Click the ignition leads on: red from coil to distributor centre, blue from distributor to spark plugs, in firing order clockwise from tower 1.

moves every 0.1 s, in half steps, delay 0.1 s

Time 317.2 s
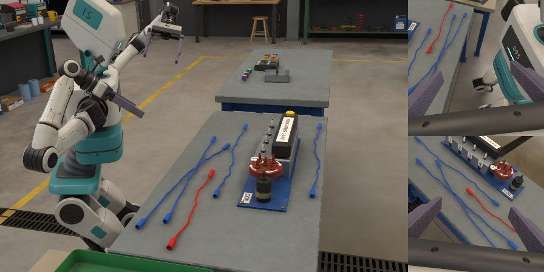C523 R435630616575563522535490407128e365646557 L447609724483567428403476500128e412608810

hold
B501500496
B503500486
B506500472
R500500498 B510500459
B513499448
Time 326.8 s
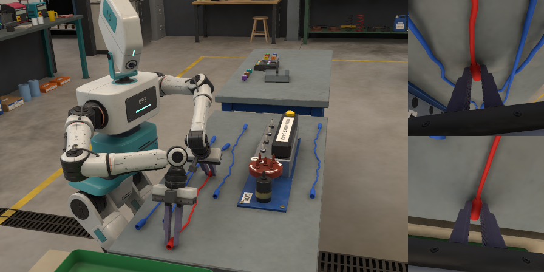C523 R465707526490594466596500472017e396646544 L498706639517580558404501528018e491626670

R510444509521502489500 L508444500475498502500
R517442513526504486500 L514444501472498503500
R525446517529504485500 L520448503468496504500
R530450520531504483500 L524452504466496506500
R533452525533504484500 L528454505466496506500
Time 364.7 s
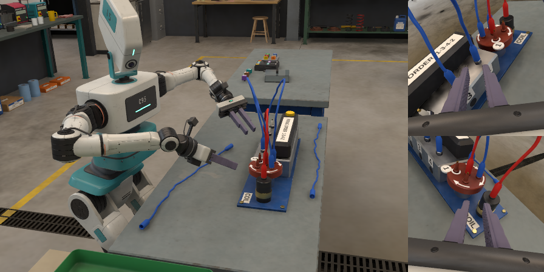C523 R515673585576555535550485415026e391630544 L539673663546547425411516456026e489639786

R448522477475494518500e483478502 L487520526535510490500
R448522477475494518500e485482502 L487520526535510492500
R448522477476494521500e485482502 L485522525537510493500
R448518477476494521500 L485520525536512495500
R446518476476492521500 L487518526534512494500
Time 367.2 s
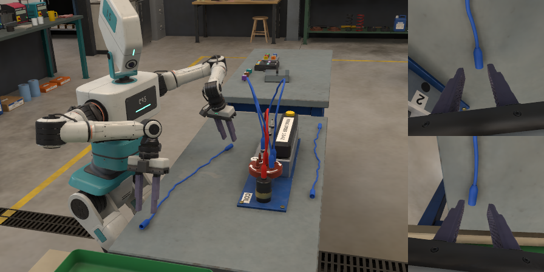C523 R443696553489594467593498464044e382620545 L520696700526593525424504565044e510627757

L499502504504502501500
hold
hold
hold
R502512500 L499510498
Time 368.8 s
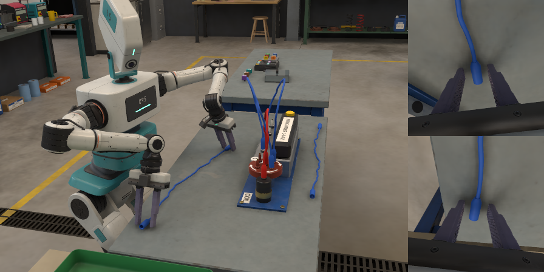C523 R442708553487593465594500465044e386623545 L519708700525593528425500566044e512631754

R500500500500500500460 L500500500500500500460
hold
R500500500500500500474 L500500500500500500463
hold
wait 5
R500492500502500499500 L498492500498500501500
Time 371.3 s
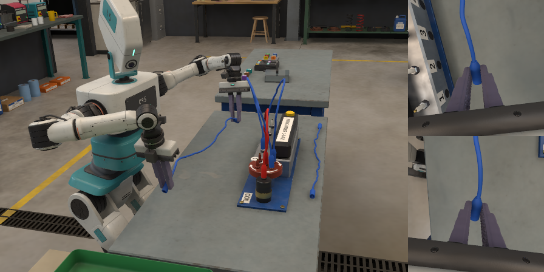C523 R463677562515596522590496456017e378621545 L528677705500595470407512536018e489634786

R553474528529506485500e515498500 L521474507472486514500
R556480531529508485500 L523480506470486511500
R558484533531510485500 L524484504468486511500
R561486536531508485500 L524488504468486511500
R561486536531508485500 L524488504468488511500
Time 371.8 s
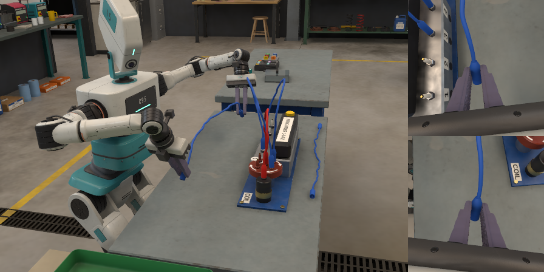C523 R477670570530584546586498449017e383622545 L534670707495583444402508521018e483636791

R561486536531508485500 L524486504468488511500
R562486534530508487500 L526486504468488511500
R565486535528510486500 L528486503470488511500
R571488537526512488500e532512502 L532488502472484512500
R576490536525514492500e542510504 L537490499477480511500
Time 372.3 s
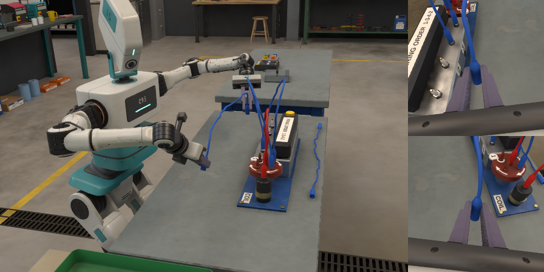C523 R495666580543564564582502442017e391627544 L541666708495562422400501508018e479639794

R584490536522516495500e548508508 L546490497481474512500
R590490537518518494500 L551492494485472511500
R587494539514516495500 L547494485488474507500
R580498541512514495500 L541498475489478503500
R572502543508510492500 L532502463490484499500
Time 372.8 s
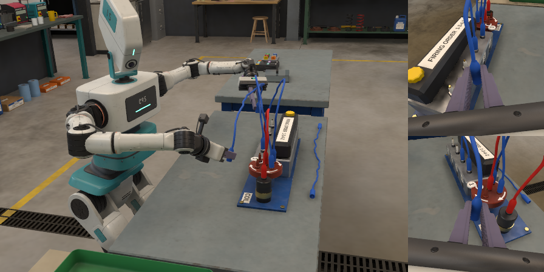C523 R517664590555549568573510433017e405629547 L553664706508548413401491486018e479639794

R561508544503508488500 L524506453491490494500
R554510547500506485500 L519510443492494490500
R548512547497502487500 L515512440495496488500
R541512543499502489500 L514512446497496489500
R534508536499502489500e528508513 L510510453496498491500
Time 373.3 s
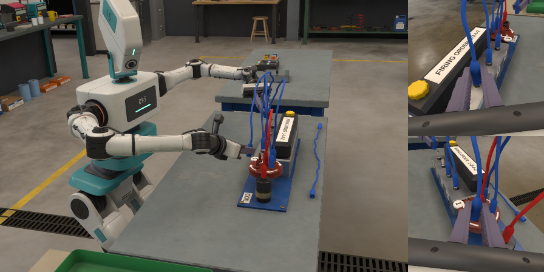C523 R534666602564541565570505429017e416633551 L560666693519541411403495477018e483639791

R525506525498502491500 L506506467498498493500
R516504517 L503504478
R506502508500500498500 L502500490499500498500
L500500498
R500500500
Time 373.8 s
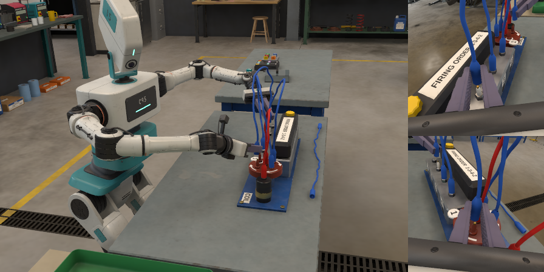C523 R540667609567538564569500428017e421635553 L562668685522538410403500476018e486639789

hold
hold
R502504500503500495500 L500504500494500499500
R502510499509500490500 L502510499488500497500
R503520497509500490500 L502520499486500497500
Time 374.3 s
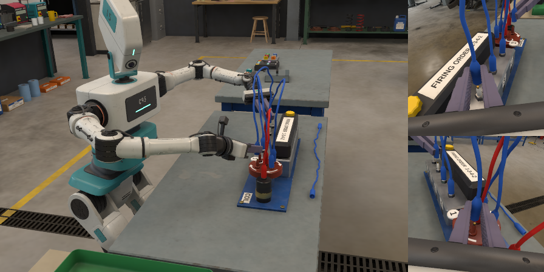C523 R540668609568535565569500428017e421637553 L562668685523535409403500476018e486639789

R503524497508500492500 L502524500488500497500
R502526499506500493500 L502526500492500498500
R500528500 L500528500
R500534502500500502500 L500534500502500500500
R500540502497500503500 L500538500504500501500
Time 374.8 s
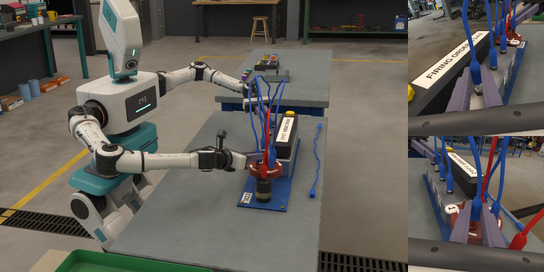C523 R541674608570527566569499428017e420647553 L562674684523527407403500476018e486641789

R501554502492500506500 L500550500508500502500e512498493
R503566503491500512500 L502562499513500505500
R501572502490498514500 L500564498515500506500
R503574503490498514500 L500572498516500508500
R501572502 L502570499
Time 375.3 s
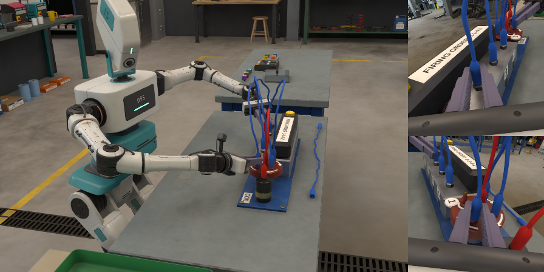C523 R541679608570529565569498427017e421649554 L562678684524529407403502475018e487640788

L500562498
hold
R501568502 L500558498513502507500
R501550502495498511500 L500542498509502506500
R501528502499498506500 L500524498503502505500
R501510502501498502500 L500508500501502504500
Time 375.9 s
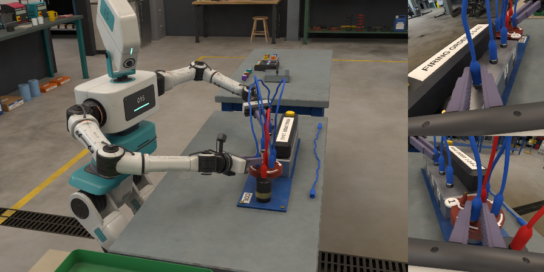C523 R541679608570529566569499427017e421649554 L562679684524529407403502475018e487641788

R500496502502500500500 L500496500500502502500
R500492502 L500494500
L500494500498500500500
hold
hold
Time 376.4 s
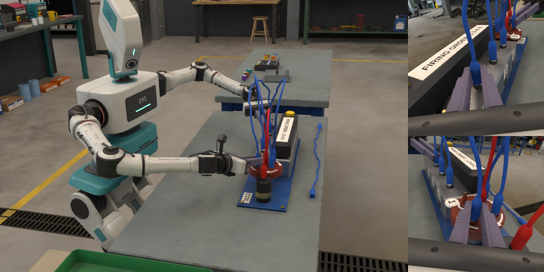C523 R541679608570528566569500427017e420650553 L562679684523528407403500476018e487641788

R500492502500498498510 L500494500498500500510
R500492502500498498508 L500494500498500500508
hold
hold
hold
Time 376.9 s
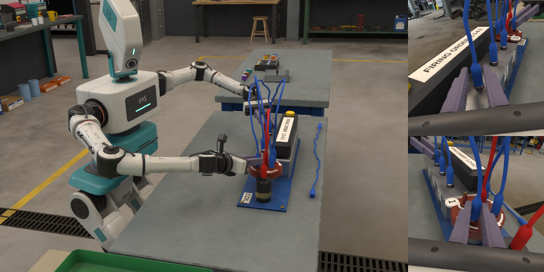C523 R541679608569529566569500428017e420649554 L563678684523527407403500476028e487640788

hold
R499508496 L500502500
R494502492 L498498508
R486498488 L496496517
R475494477 L492492531502500500500
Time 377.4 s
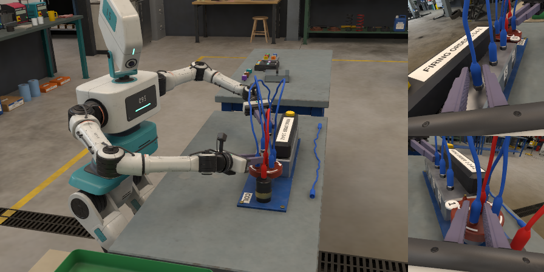C523 R540677608569528567569499428025e420649553 L562678685523527407403500476026e486640789

R465490466 L488488547
R452486455496500501500 L484484562504500499500
R442484444493500502500e441468473 L481484574507500496500e451502529
R433486438488500505500 L479486581512502495500e448506526
R431488439486498507519 L481490584516502494535e453504521
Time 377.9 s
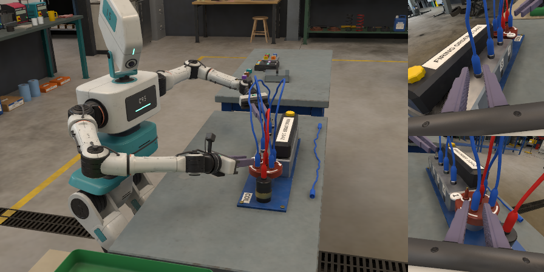C523 R530674597569530565569498428025e408645548 L559674699524530408403502476026e477640795

R432492444481498510500 L485492583520502493500e461500517
R432498450477498511500 L491498578525504492500e468500511
R437500457472496514500 L496504573529504491500e480502507
R439504464471496515500 L497506567533504490500
R440506466469496515500 L500508566536506488500
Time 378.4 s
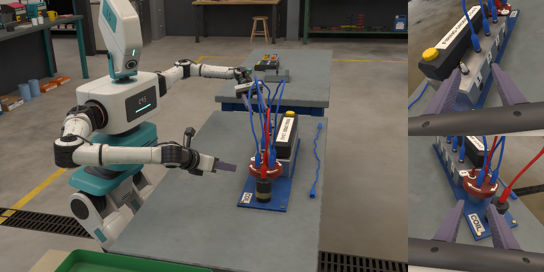C523 R511672583565548559571490430044e392634544 L555673721524547415403514480061e467640799

R438506466469496515500 L499508568536506488500
R438504466469496515500 L499508568533508490500
R438502466469494517500 L499508568533508492500
R438502466469494517500 L500506566535508492500
R438504466471494517500 L502506566535510492500
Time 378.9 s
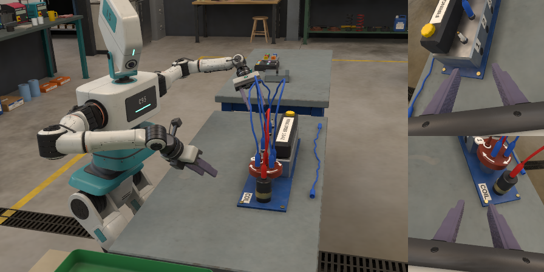C523 R494673574555571544575481437044e382627544 L555675740525569432404528493061e465639800

R438502466471494517500 L499506568535510492500
R438502466471492517500 L499506568535510492500
R437502465471492517500 L499504570534510494500
R437500463471492517500 L499504570536512495500
R439500464472492520500 L499504570536512497500
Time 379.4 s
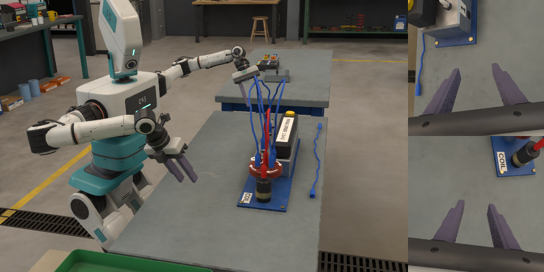C523 R477674564540588524582477448044e375624545 L555676759526586455407534513061e466638800

R438500466472492520500e486484505 L501504570534512496500
R437500465472492520500 L501504570534512496500
R435498463472492520500 L499502570535512499500e506504500
R437498463474492522500 L499500570535512499500
R438498466474492522500 L499502570535512501500
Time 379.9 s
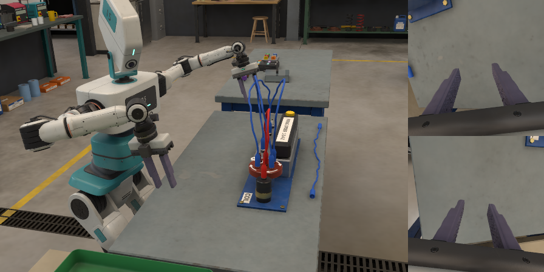C523 R460673554523597502589479460044e371622546 L555677778525595482411530534061e468638799

R437496465474492522500 L498502572535512501500
R435496463474492522500 L499500570535512501500
R437496463474492522500 L499500570534512503500
R438496466476492523500 L499498570534512504500
R444496469478494521500 L499498562532512504500
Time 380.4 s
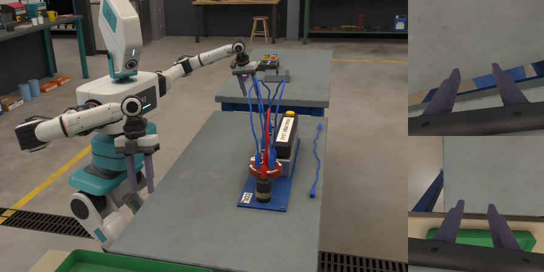C523 R442672544504598478595490471044e367622546 L554677797524596511416515552061e468637799

R453496474481494518500 L499498551526510502500
R466496481486496513500 L499500537518506502500
R478498488492498508500 L500500525512504501500
R489500493 L501500513
R497500497500500502500 L499500504502500500500
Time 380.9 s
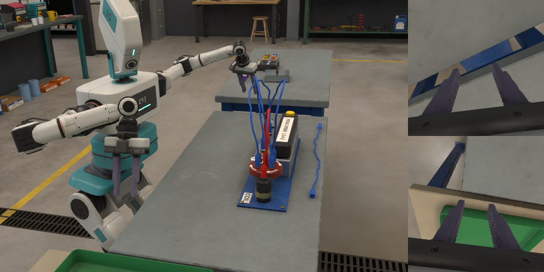C523 R431671538492593464597499477044e365624547 L554677810523593529420501560061e468636799

hold
hold
B500500499
B502500490
B505500473
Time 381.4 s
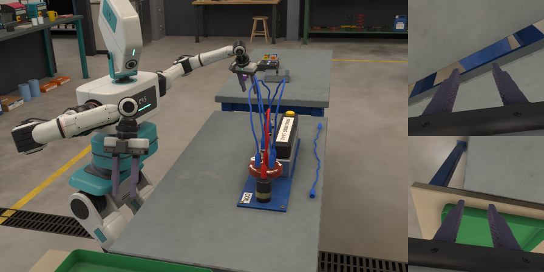C523 R431671538491593463597500477044e364624547 L554677810523593530420500560061e468636799

L503500497 B509500455
R498502500 L503498495 B511499444
B512499441
L500500500 B511499445
B509500457
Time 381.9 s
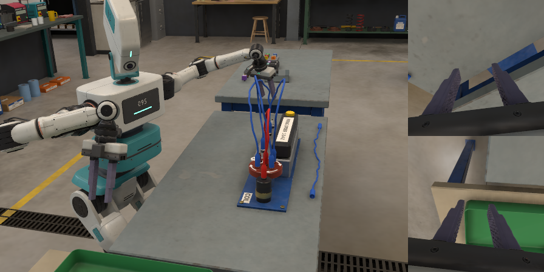C523 R410672532485593465592500461044e347624552 L578676780527593525431500573061e491636783

B505500475
R502498500 L497500503
R502498500 L497500505
hold
hold
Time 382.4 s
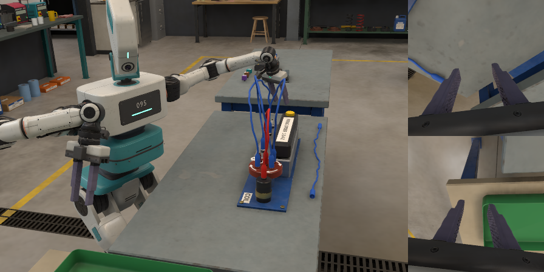C523 R400671531483593467589500454044e338624555 L587676763529593523438500578061e501636774

hold
hold
L509504498502502500500
L518510492506506500500
L534518486511510499500
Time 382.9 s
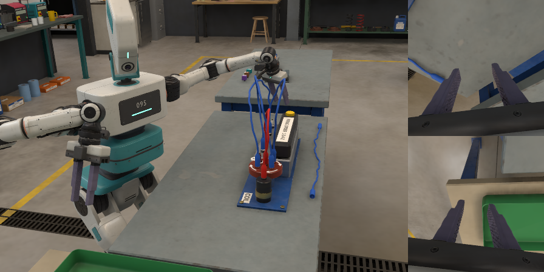C523 R400671531483593467589500454044e339624555 L589677763530593524439499579061e501636774

L549522479515512498500
L559528470513512499500
L568530459504512499500
L572528452492510498500
L571526446484508496500
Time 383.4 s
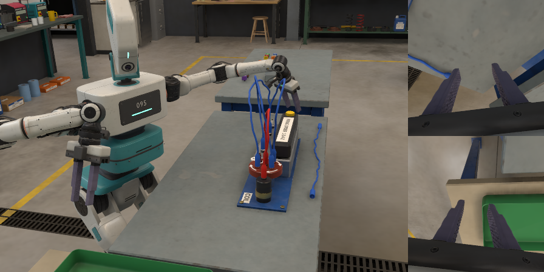C523 R400671530483593467589500454044e338624555 L604684755533590527448493585061e512638765

L569524447484508496500
L567526455487510495500
L567526465494516490500
L562526474503522488500
L554524481509522488500
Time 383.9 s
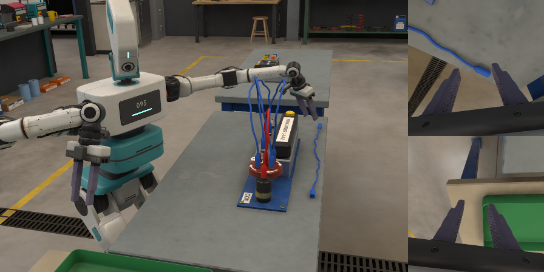C523 R400671530483593467589500454044e338624555 L620691744538591515455504589061e522641751

L547522487509518488500
L533516494508514492500
L519510497505510495500
L509504496
L504500499500500498500
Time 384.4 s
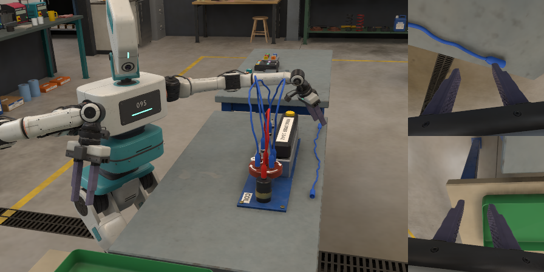C523 R400671530483593467589500454044e338624555 L631696741547587514471500596061e526643745

hold
L500500500
L500502502
L500512500
L500526500
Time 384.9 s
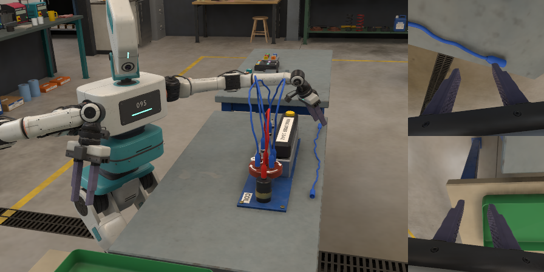C523 R400671530483593467589500454044e338624555 L632697741548587515470500596061e526643745

L500538500
L500544500
L502538500
L500528500
L500516500
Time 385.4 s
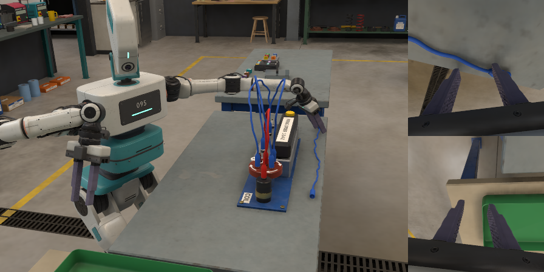C523 R400671530483593467589500454044e338624555 L632706741548587515470500595061e525646745

L500512500
hold
L500512500500502502460
L502512500498502501460
L502510500498500501460
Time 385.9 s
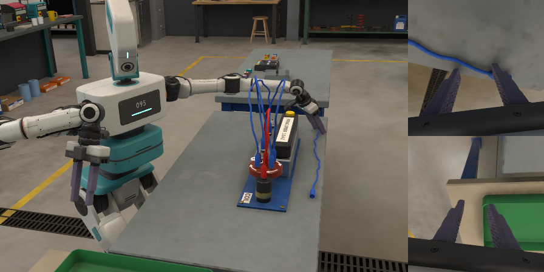C523 R400671530483593467589500454044e338624555 L631707741548586515470500595061e525647745

hold
hold
L502506499500502500460
hold
hold
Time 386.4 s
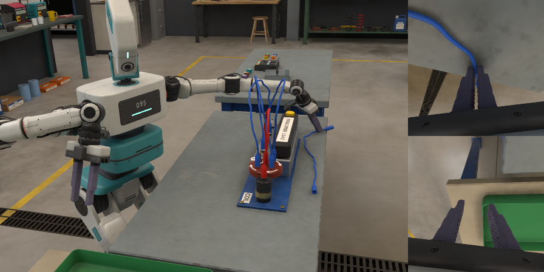C523 R400671531483593467589500454044e339624555 L631708741548586515470500595006e525647745

hold
hold
L501500494
L501492496498500501500
L496480501497494503500
